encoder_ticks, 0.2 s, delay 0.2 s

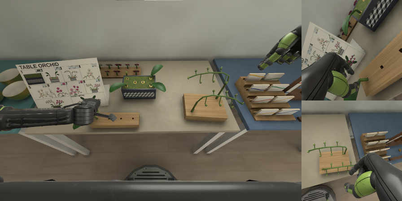R joints 122 74 -98 102 -84 97 -107, 421 -366 426, -21 42 -88, 70 -56 -44, 11, tips 15 28 125, 15 66 125, 6 43 74, -10 40 66, -22 39 59. L joints 74 60 -112 124 17 -78 80, 416 297 118, 3 37 -93, -100 -1 -4, 11, tips 15 -29 124, 15 -65 125, 6 -44 74, -10 -40 66, -22 -39 60. Torso joints 444. Base. Head 0 54. Camera 94 0 683, 58 0 -81, 0 -100 0
3433,2895,938,3214,1094,3156,830,11,15,28,125,15,66,125,6,43,74,-10,40,66,-22,39,59,2890,2733,778,3464,2237,1160,2956,11,15,-29,124,15,-65,125,6,-44,74,-10,-40,66,-22,-39,60,444,0,0,2048,2049,2666

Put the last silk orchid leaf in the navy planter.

3434,2895,938,3214,1095,3158,830,11,15,27,125,15,65,125,6,43,74,-10,40,66,-21,39,59,2886,2736,778,3460,2234,1164,2954,11,15,-28,124,15,-65,125,6,-44,74,-10,-40,65,-22,-39,60,444,0,0,2048,2049,2666
